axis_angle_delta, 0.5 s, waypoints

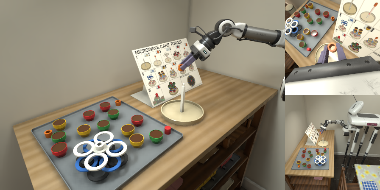R 680 -32 213, 48 53 -70, 75 -66 1, 26. Base. Camera 179 615 482, 69 -56 -46, -65 -76 -4

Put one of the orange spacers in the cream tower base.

position: -1.8 -2.4 -2.3; rotation: 0.01 0.06 1.00 9.7; gripper: 2.1
base: 0.0 0.0 0.0
